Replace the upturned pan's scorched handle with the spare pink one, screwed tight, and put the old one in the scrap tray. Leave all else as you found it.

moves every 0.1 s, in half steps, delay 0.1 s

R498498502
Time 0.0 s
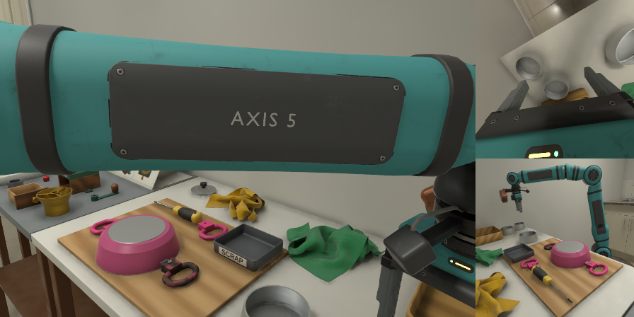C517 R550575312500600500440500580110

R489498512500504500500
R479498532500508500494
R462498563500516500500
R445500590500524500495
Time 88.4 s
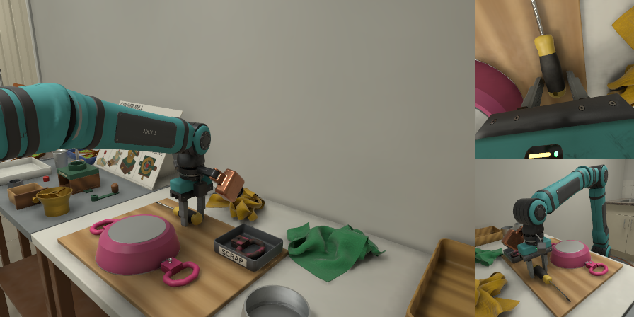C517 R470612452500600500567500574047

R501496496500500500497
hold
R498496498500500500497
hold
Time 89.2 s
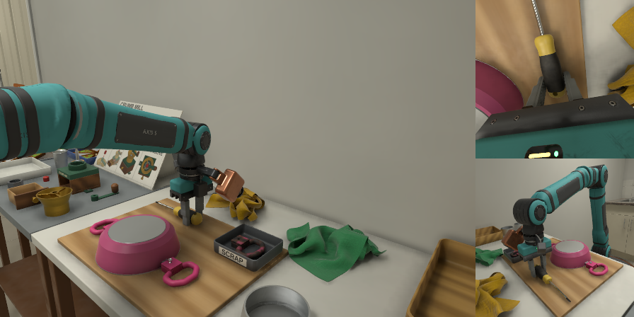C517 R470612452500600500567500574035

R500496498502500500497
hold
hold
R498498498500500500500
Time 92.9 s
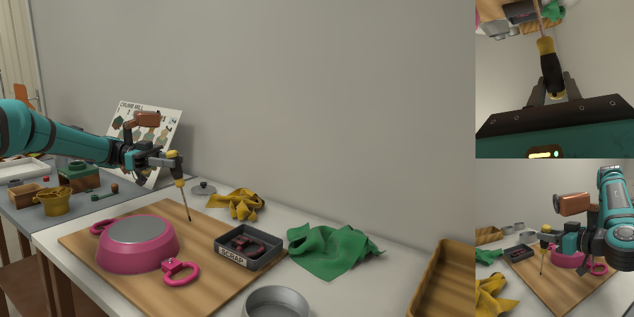C517 R461571456593502462538499593034

R480522508516500547500
R478522505516500547500
R480520506516500547500
R481518504518500547500
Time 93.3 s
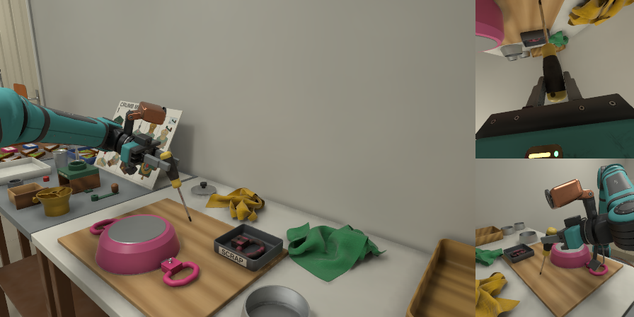C517 R457574457588530464538500593034

R481514504519500545500
R481514504519500545500
R481514504519500545500
R483512504519500545500
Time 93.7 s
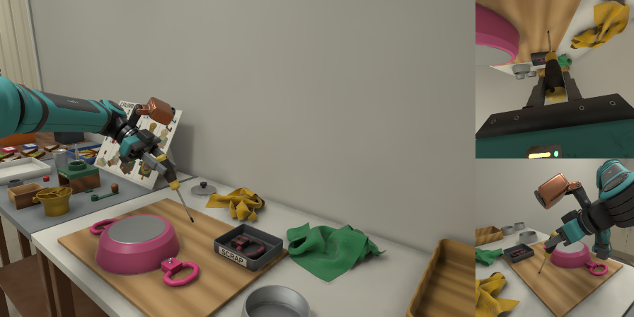C517 R454577459577556469538500593034

R483512504519500543500
R483510504518500541500
R485506503515500534497
R489502502511500525497
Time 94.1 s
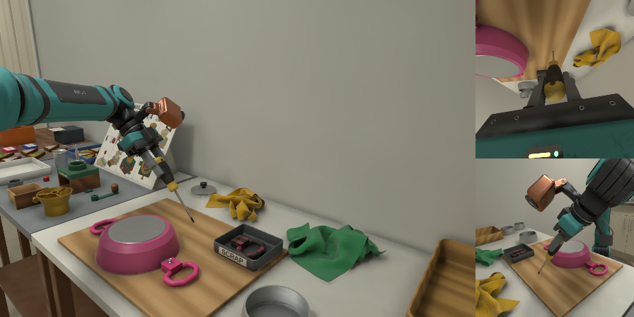C517 R451580460559577476538500593032

R494500501
hold
R498498498502500502500
hold
hold
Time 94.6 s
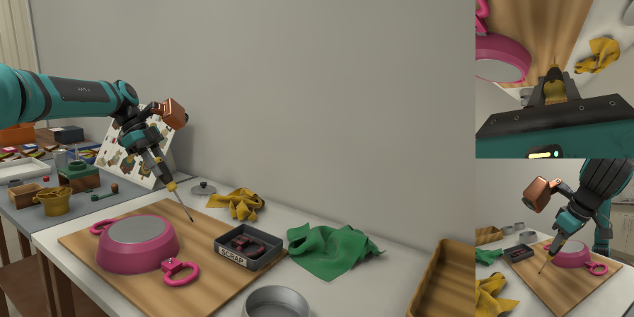C517 R450581460553582478538500593032

hold
hold
R508482492503496507490
R516462485507490516490
R530434474510480527490
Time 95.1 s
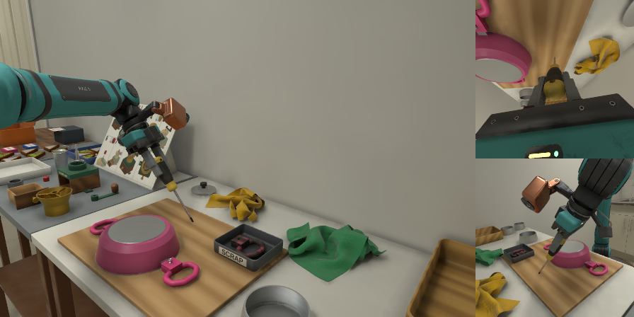C517 R451580460551583479537501593031

R536416467511472533500
R540416460509454535500
R535426454505438532500
R530440445502420527500
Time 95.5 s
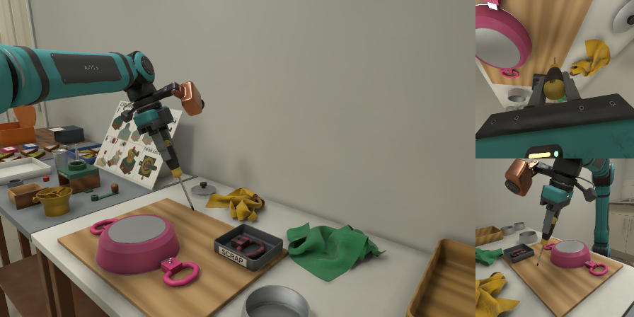C517 R457566454536593493516501599031

R527448442501410523500
R525456440498404520500
R523462440496400518500
R519470443493398513500
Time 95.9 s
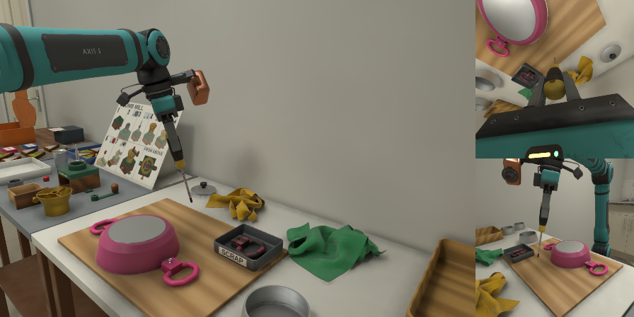C517 R462558444521597508462500592031

R512478445494396509500
R503486447492394507500
R501492449493392505500
R499494451493392503500
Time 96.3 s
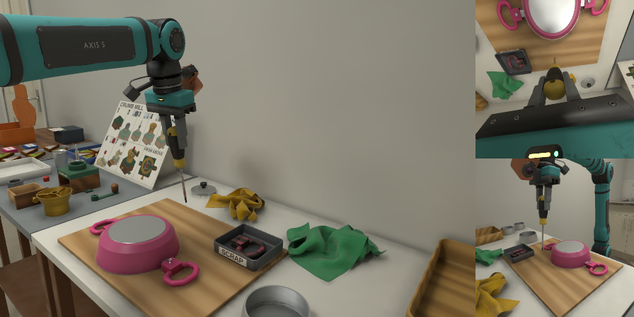C517 R464555435508599513413500550031

R499496451493392503500
R499496451494392501500
R499498449494392501500
R499496449494390499500
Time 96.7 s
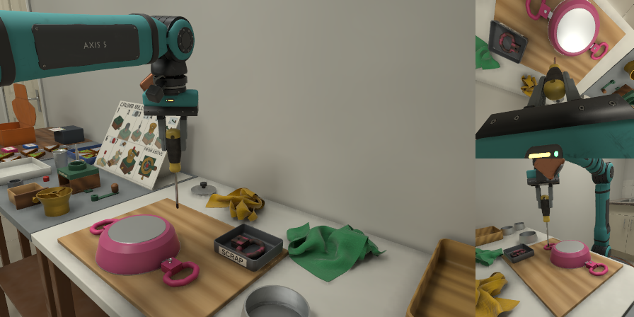C517 R464554427498599511401500485031

R501496449493390496500
R503496449493392494500
R503496449495392495500
R503496449495392495500
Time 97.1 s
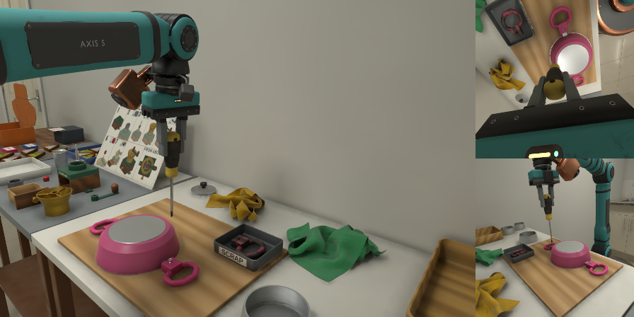C517 R464554418495600505432500426031

R503496449497392493500
R502496451497392493500
R503498449498392491500
R503504449499392494500
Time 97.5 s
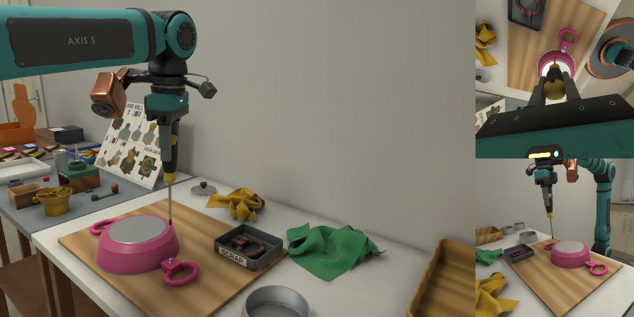C517 R465554409497600501493501400031

R501512447501398494500
R499520451501418496500
R496522460500440498500
R497516475498466500500
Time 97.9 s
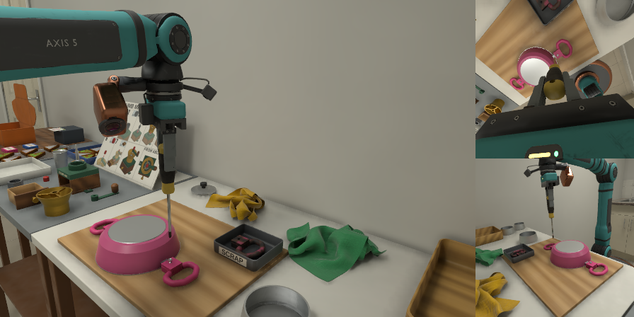C517 R465557401500600501550501413031

hold
hold
hold
hold
hold
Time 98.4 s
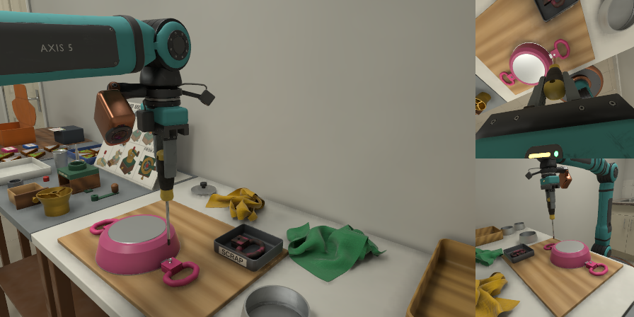C517 R465559399500600500558500419031

R498516498502500498500
R498534500
R497544497
R498540500
R498530498
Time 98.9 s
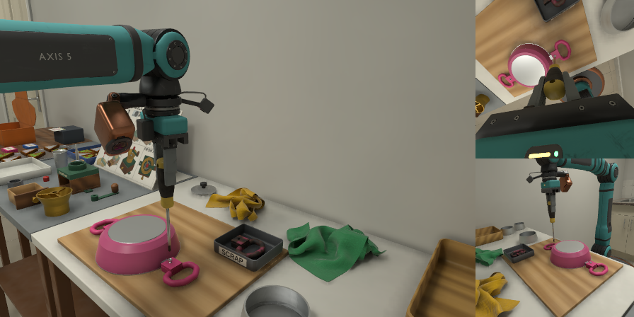C517 R465564399500600501558500419031

R498520498
hold
hold
hold
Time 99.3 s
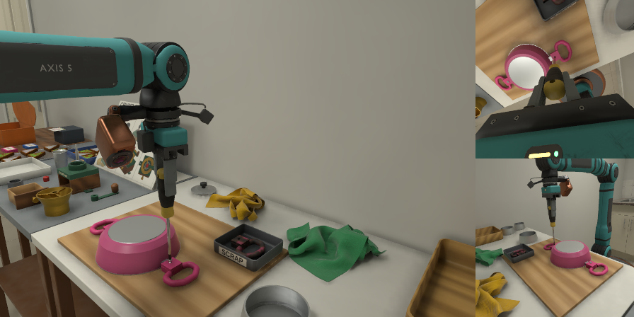C517 R465568399501600501558500419031

hold
R500502500500544502500
R498502500500588500500
R498502500500622500500
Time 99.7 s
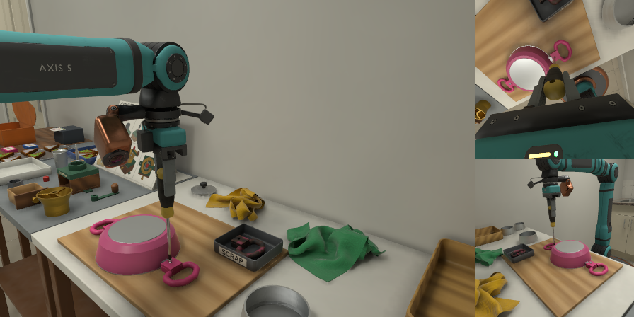C517 R465568399501600500547500412031

R498502500500628500500
R500502498502630500500
R500502498502630502500
R500502498502630500500
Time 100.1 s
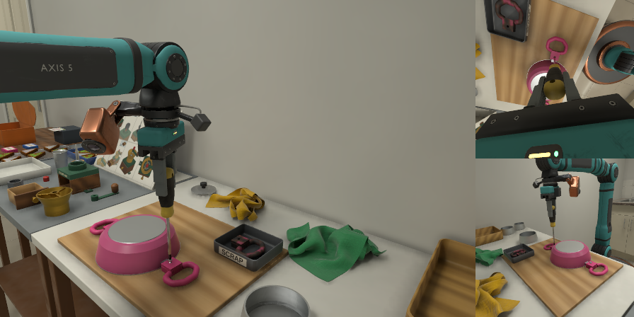C517 R465568399501600500471500404031

R500502498500630500500
R498502498500630500500
R498502498500630500500
R498502498500630500500
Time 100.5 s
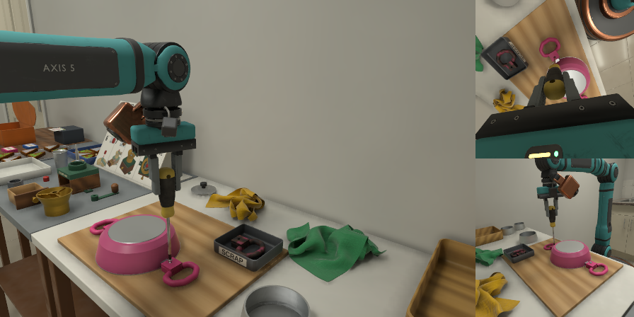C517 R465568399500600499411500455031

R500502498500630500500
R500502498500630500500
R498502498500630500500
R498502498500630500500
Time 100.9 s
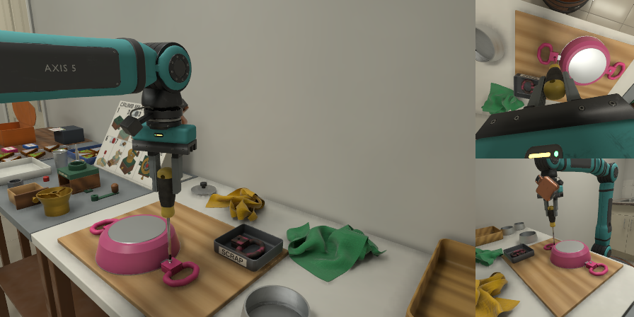C517 R465568399500600499405500532031

R499502496500632500500
R499502496500630500500
R498502498500630500500
R498502498500630502500
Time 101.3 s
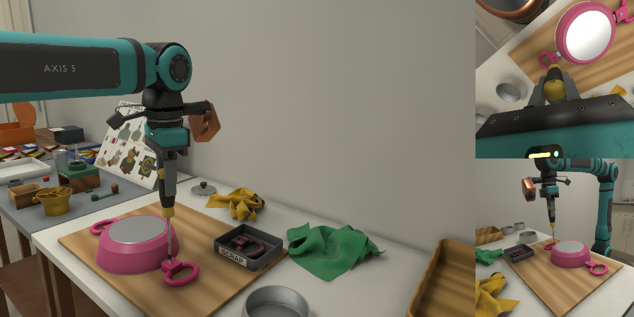C517 R465568399500600500458500591031

R498502498500630502500
R498502498500630502500
R497502497500630500500
R496502499500630500500
